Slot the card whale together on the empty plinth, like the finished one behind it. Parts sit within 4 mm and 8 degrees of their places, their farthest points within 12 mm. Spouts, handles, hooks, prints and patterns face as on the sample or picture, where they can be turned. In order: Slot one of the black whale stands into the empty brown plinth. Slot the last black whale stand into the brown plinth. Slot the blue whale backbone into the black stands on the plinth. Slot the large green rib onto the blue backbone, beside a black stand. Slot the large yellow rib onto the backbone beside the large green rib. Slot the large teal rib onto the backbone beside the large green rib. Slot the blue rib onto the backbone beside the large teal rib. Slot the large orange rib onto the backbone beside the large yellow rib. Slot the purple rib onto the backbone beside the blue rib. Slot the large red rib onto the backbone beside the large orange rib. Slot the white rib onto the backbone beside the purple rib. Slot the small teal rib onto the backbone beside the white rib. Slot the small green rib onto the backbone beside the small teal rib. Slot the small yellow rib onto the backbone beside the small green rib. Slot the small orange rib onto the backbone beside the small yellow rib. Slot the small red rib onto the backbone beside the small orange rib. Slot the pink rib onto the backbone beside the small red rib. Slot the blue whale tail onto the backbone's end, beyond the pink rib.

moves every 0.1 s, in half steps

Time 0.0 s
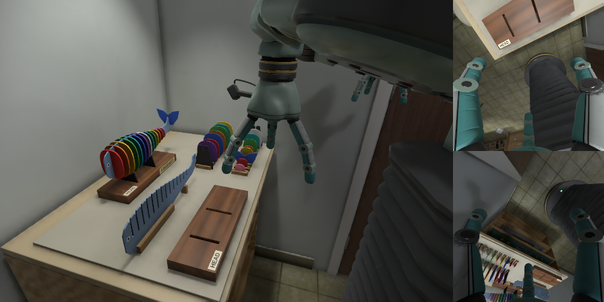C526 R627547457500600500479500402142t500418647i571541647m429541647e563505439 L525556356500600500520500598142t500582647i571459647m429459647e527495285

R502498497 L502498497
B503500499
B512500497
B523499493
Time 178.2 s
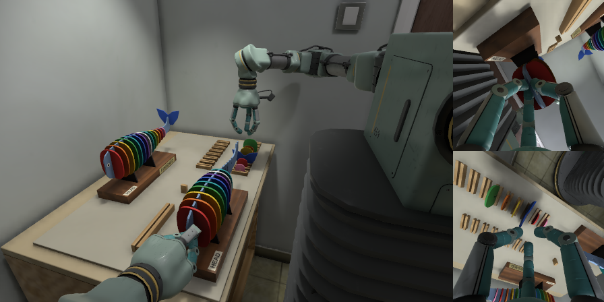C526 R523581463500600499471499404023t500481646i517510646m483510646e588525487 L488591342528536589405501530000t500511645i505497645m495498645e510554232

R539562628
R535564616
R531564598
R523560573
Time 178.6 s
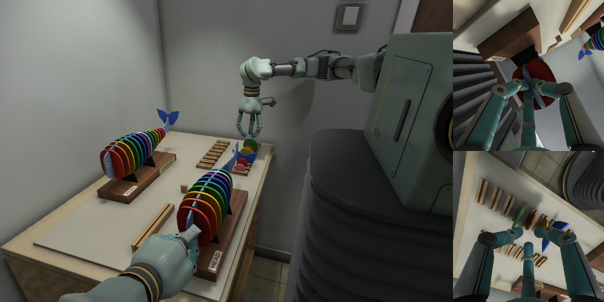C526 R528592482500600499471499404023t500481646i517510646m483510646e598528487 L488591342528536589405501530000t500511645i505497645m495498645e510554232

R515554546
R509544523
R504530508
R502516501
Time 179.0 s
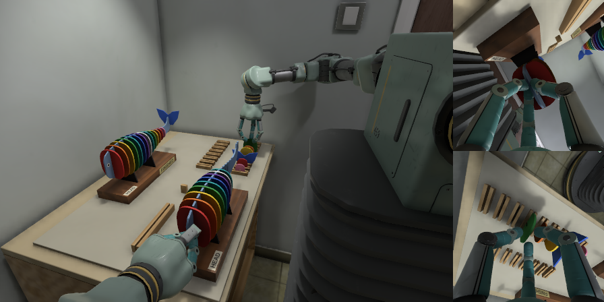C526 R529599486500600499471499404023t500481646i517510646m483510646e600530487 L488591342528536589405501530000t500511645i505497645m495498645e510554232

R501506498
hold
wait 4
R502496497
R501496496
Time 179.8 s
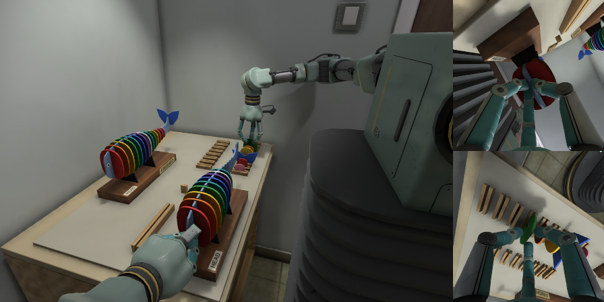C526 R529600486500600500471500404023t500481646i517510646m483510646e599531487 L488591342528536589405501530000t500511645i505497645m495498645e510554232

hold
hold
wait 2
Rt500504500i496498500m503498500
hold
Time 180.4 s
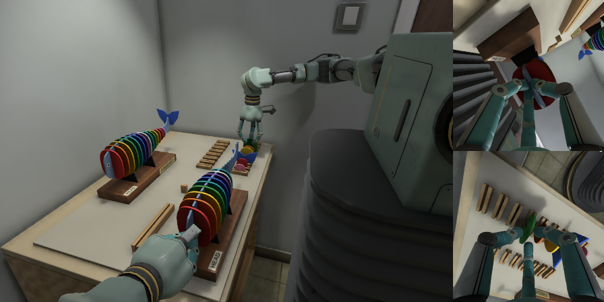C526 R529600486500600500471500404022t500481646i517510646m484509646e599531487 L488591342528536589405501530000t500511645i505497645m495498645e510554232

Rt500504500i496498500m503498500
Rt500504500i496498500m503498500
Rt500504500i496498500m503498500
Rt500504500i496497500m504498500
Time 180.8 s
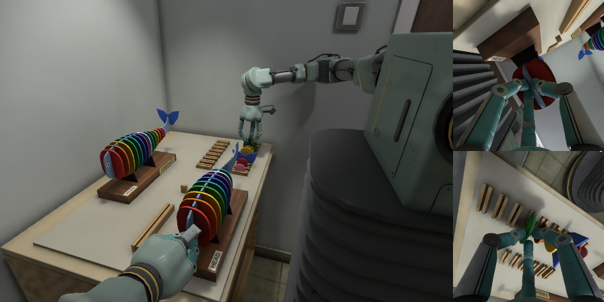C526 R529600486500600500471500404011t500487646i512507647m487507646e599531487 L488591342528536589405501530000t500511645i505497645m495498645e510554232

Rt500504500i496497500m504498500
Rt500499500i496497500m504498500
Rt500499500i500500499m504497500
Ri501500499m504497500
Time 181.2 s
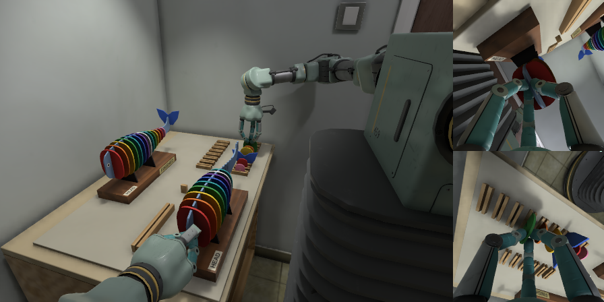C526 R529600486500600500471500404006t500487647i509505647m491505647e599531487 L488591342528536589405501530000t500511645i505497645m495498645e510554232

Rm504497500
Rt500505498i494496498m505497497
Rt500514493i483490490m515491489
Rt500522487i474485481m523486480
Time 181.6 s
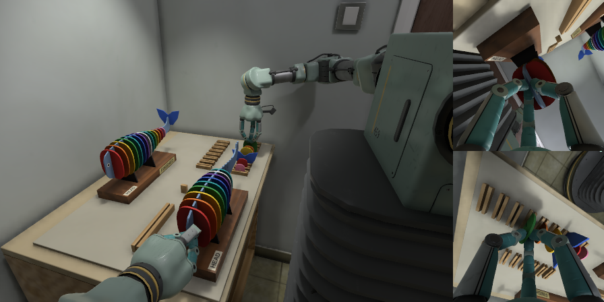C526 R529600486500600500471500404003t500487647i508505646m494504647e599531487 L488591342528536589405501530000t500511645i505497645m495498645e510554232

R501488498t500523485i474485478m525485477
R502472497t500522486m525485478
R502444494
R499414487
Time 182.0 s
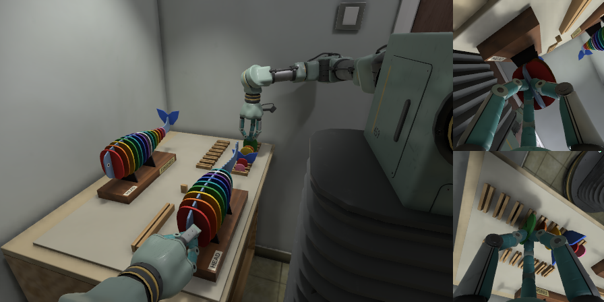C526 R529597486500600500471500404000t500490646i505504645m495503645e600530487 L488591342528536589405501530000t500511645i505497645m495498645e510554232

R495390472
R488376453
R482378430
R475386408
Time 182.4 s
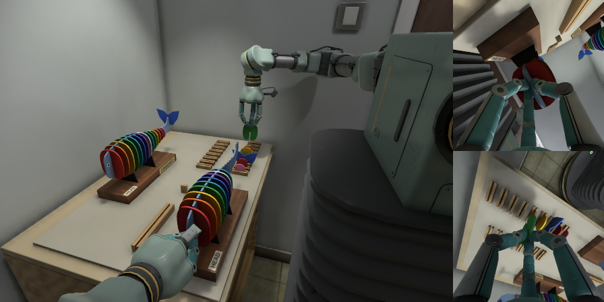C526 R528582481500600500471500404000t500490646i505504645m495503645e598525488 L488591342528536589405501530000t500512645i505497645m495498645e510554232

R470402391
R467414381
R465428373
R464438367
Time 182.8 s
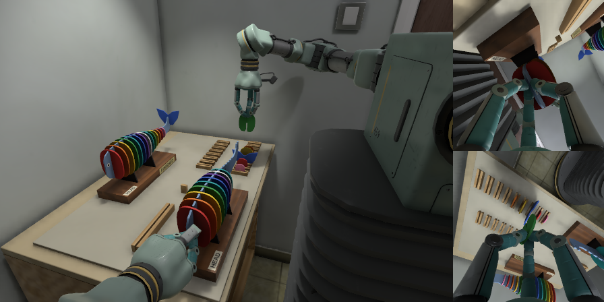C526 R523566464500600500471500404000t500490646i505504645m495503645e587519487 L488591342528536589405501530000t500511645i505497645m495498645e510554232

R465448363
R463454362
R463460359
R463464359
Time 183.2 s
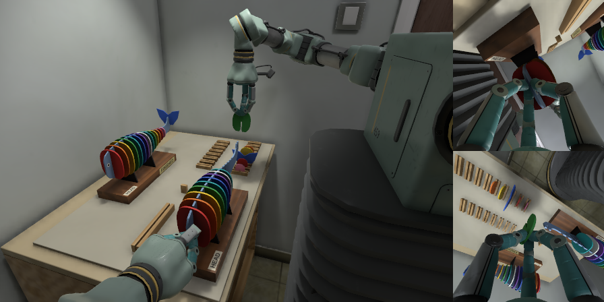C526 R516557440500600500471500404000t500490646i505504645m495503645e571512482 L488591342528536589405501530000t500511645i505497645m495498645e510554232

R462468356
R464472357
R462478356
R462486356e386474411
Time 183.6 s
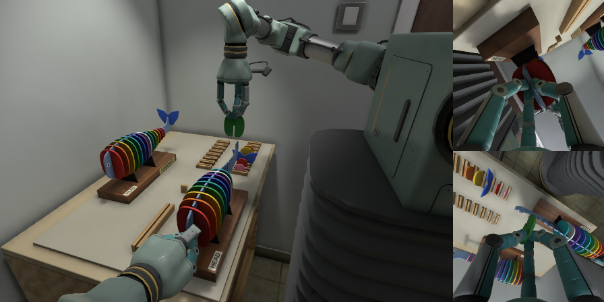C526 R509553417500600500471500404000t500490646i505504645m495503645e552504472 L488591342528536589405501530000t500512645i505497645m495498645e510554232

R463500362e393490411
R467516374e404506413
R475532401
R484544434
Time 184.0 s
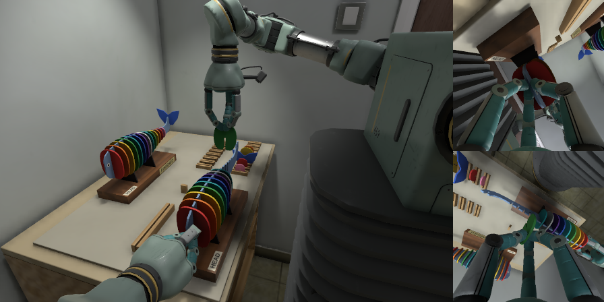C526 R503555396501600501471501404000t500490646i505504645m495503645e536503458 L488591342528536589405501530000t500512645i505497645m495498645e510554232

R492542466t500521487
R499532487
hold
R503506502
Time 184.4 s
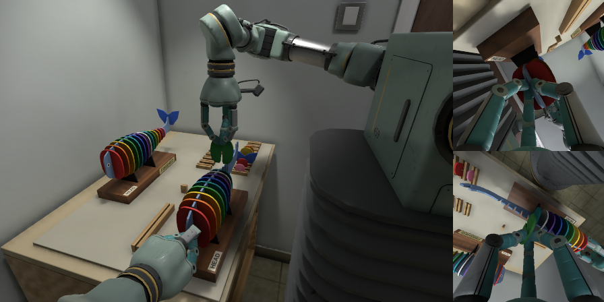C526 R502560392500600500471500404000t500489646i505504645m495503645e533507455 L488591341528536589405501530000t500511645i505497645m495498645e510554232

hold
hold
R502498501
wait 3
R503498502
R505498503
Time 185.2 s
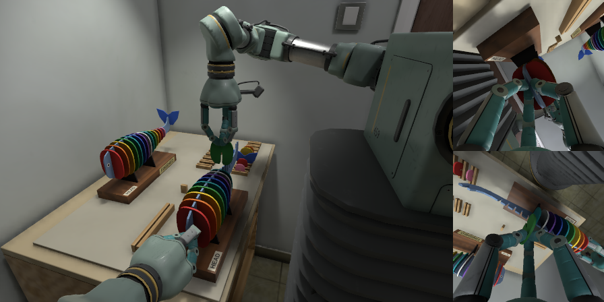C526 R501561392500600500471500404000t500489646i505504645m495503645e533507455 L488591341528536589405501530000t500511645i505497645m495498645e510554232

hold
hold
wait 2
R501500498499500497500
R499504497501500496500
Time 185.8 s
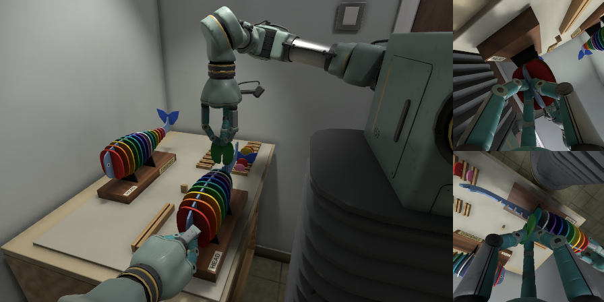C526 R502561392500600500471500404000t500489646i505504645m495503645e533507455 L488591341528536589405501530000t500512645i505497645m495498645e510554232

R499516497
R503530499501500496500
R504544501
R504552501
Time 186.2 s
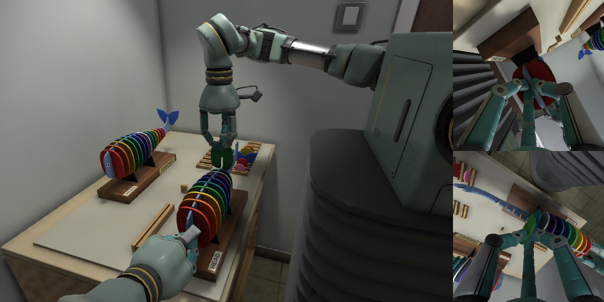C526 R502565392503600500471501404000t500489646i505504645m495503645e532510454 L488591341528536589405501530000t500512645i505497645m495498645e510554232

R503552502
R503550502e496554499
R503546502e497550501
R504538501
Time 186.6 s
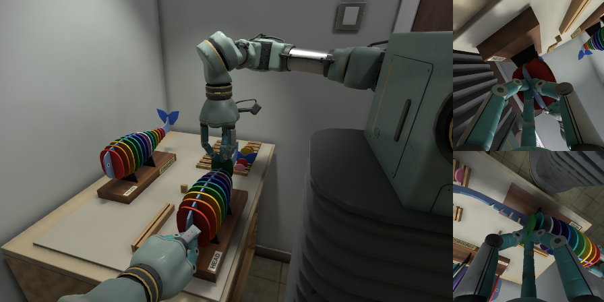C526 R502573392503600500471501404000t500489646i505504645m495503645e531517454 L488591341528536589405501530000t500512645i505497645m495498645e510553232

R503526502
hold
R503506502
hold
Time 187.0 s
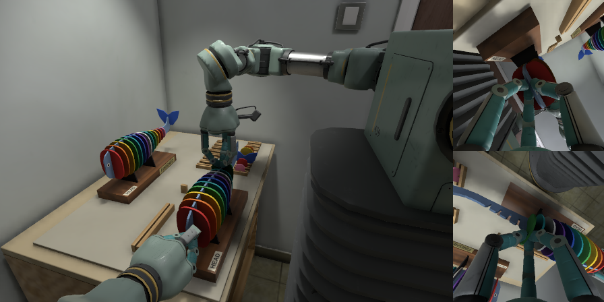C526 R502576392503600500471501404000t500489646i505504645m495503645e531520455 L488591341528536589405501530000t500512645i505497645m495498645e510553232

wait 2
Rt500511494i486492491m514492491
R503498502t500499500i499500500m501500500
R503496502t500499500i501501500m499501500
R503494502t500498500i502501500m498501500
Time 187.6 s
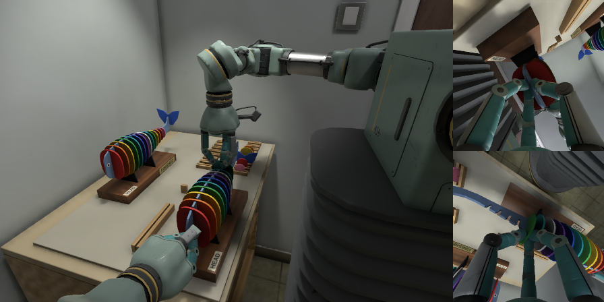C526 R502576392503600500471501404004t500487646i507505646m493505646e531520455 L488591341528536589405501530000t500511645i505497645m495498645e510553232

R503486499501500503500t500497499i503501499m497501499
R502478497t500492500i507503500m492504500
R501474491499500504500i509504500m490505500
R500474486t500497501i508504501m492504501
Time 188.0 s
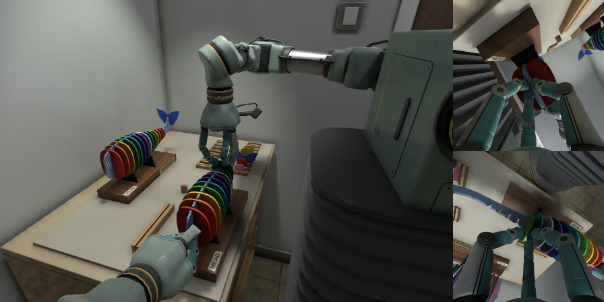C526 R502573391502600500471501404019t500480646i514508645m486509646e531518454 L488591341528536589405501530000t500512645i505497645m495498645e510553232

R500480483499500504500
R498488482i502501501
R500502486
R501516491t500499500
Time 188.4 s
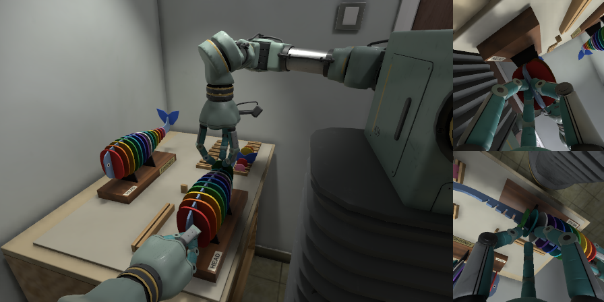C526 R501572388500600500471500404023t500481647i517510646m483510646e530516452 L488591341528536589405501530000t500512645i505497645m495498645e510553232

R502526497
R503530499
R503528502
R503522502
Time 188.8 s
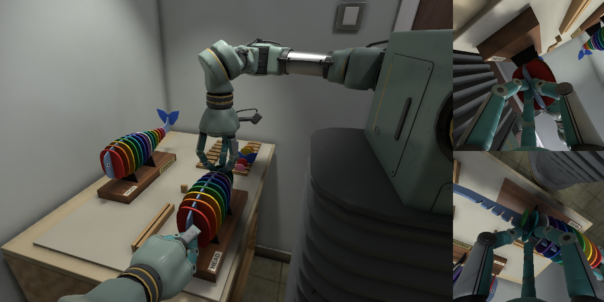C526 R501576388500600500471501404023t500480646i517510646m483510646e529519452 L488591341528536589405501530000t500511645i505497645m495498645e510553232

R503514502
R503504502
R502482501
R503458502t500499501
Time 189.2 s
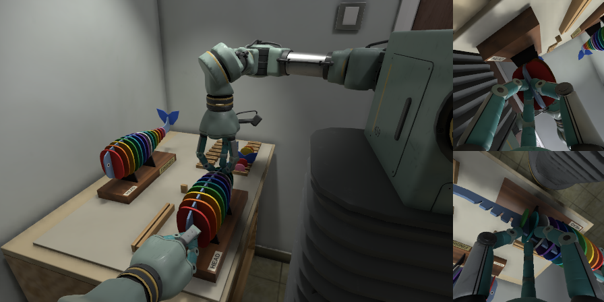C526 R501577388500600500471501404024t500480646i517510646m483510646e529520452 L488591341528536589405501530000t500511645i505497645m495498645e510553232

R503430509
R510416521e516446516
R516422547t500501500
R525438574
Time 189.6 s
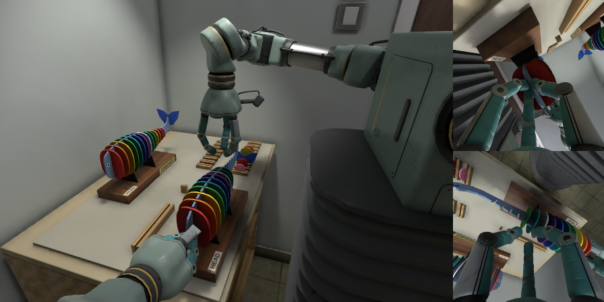C526 R502565392500600500471500404024t500480647i517510646m483510646e531512454 L488591341528536589405501530000t500512645i505497645m495498645e510554232

R530464602
R536486621
R539508632
R540520633
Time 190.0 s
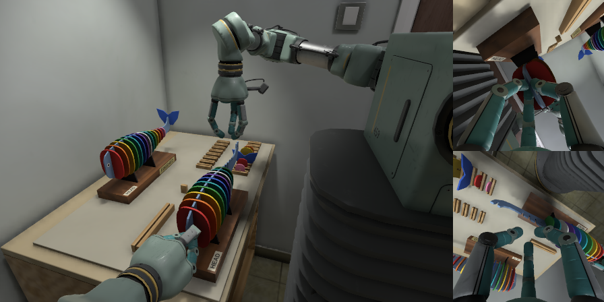C526 R507562408500600500471500404023t500480647i517510646m483510646e545510467 L488591341528536589405501530000t500512645i505497645m495498645e510554232

R540530633e606548579
R540536631e607552570
R540542631e607554560
R538546629
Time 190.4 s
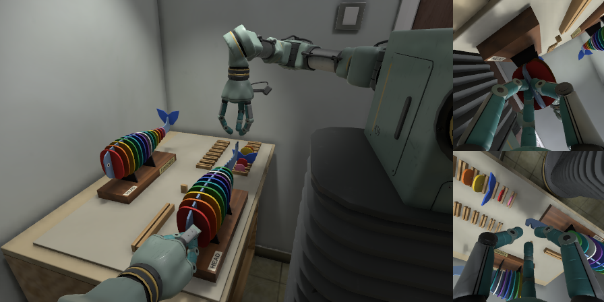C526 R513569432500600500471500404023t500480647i517510646m483510646e562518479 L488591342528536589405501530000t500511645i505497645m495498645e510553232

R539550628
R538554627
R536560621
R534568617
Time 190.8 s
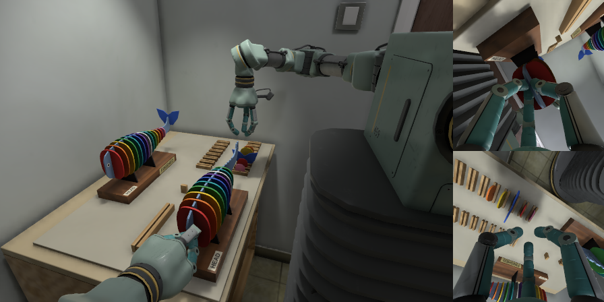C526 R519578452500600499471500404023t500480647i517510646m483510646e579525485 L488591342528536589405501530000t500511645i505497645m495498645e510554232

R532578606
R530586595
R525588574
R517584553
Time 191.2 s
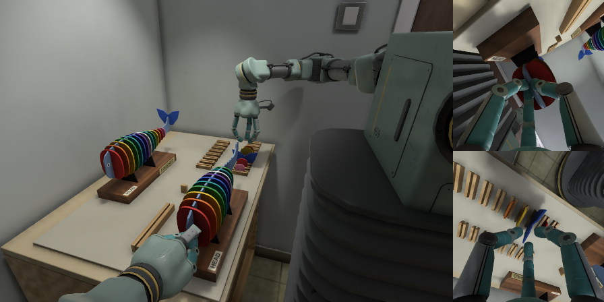C526 R524592467500600499471500404023t500480647i517510646m483510646e590530487 L488591342528536589405501530000t500511645i505497645m495498645e510554232

R510572531
R505558513
R504538505
R503524499
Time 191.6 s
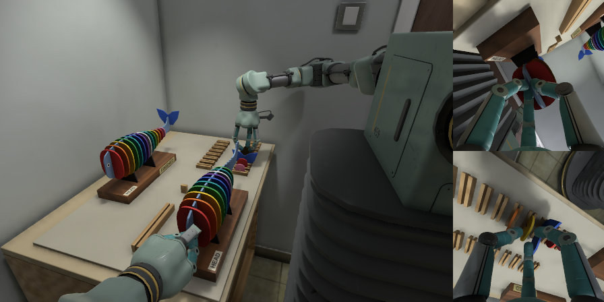C526 R524601470500600500471500404023t500480647i517510646m483510646e593534486 L488591342528536589405501530000t500511645i505497645m495498645e510554232

R501510498
hold
hold
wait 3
R501496496
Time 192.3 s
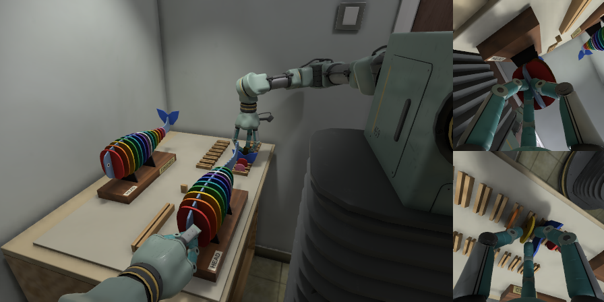C526 R524603470500600500471500404023t500480647i517510646m483510646e593535486 L488591342528536589405501530000t500512645i505497645m495498645e510554232

hold
hold
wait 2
Rt500506500i496498500m504498500
hold
